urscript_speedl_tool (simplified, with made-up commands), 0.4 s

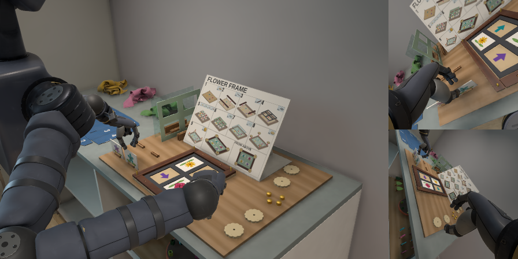R 8 541 691, 17 91 37, 0 -38 93, 48, tips 15 15 125, 23 78 126, 6 78 125, -10 40 66, -21 39 60. L -281 642 1189, 1 100 0, -76 0 -65, 19, tips 15 -30 124, 23 -64 125, 6 -64 125, -10 -40 66, -21 -39 60. Base. Camera 748, -2 44 90, 100 5 0

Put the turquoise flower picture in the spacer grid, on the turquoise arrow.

right: speedl(in_tool([0.000, 0.000, 0.000, 0.00, 0.00, 0.00]), a=5)
right: rq_move(126)
right: set_thumb([0.000, 0.000, 0.000])
right: set_index([0.000, 0.000, 0.000])
right: set_middle([0.000, 0.000, 0.000])
right: set_ring([0.000, 0.000, 0.000])
right: set_little([0.000, 0.000, 0.000])
left: speedl(in_tool([-0.001, -0.003, 0.026, -0.06, -0.01, -0.02]), a=5)
left: rq_move(204)
left: set_thumb([0.000, 0.000, 0.000])
left: set_index([0.000, 0.000, 0.000])
left: set_middle([0.000, 0.000, 0.000])
left: set_ring([0.000, 0.000, 0.000])
left: set_little([0.000, 0.000, 0.000])
set_base([0.000, 0.000, 0.000])
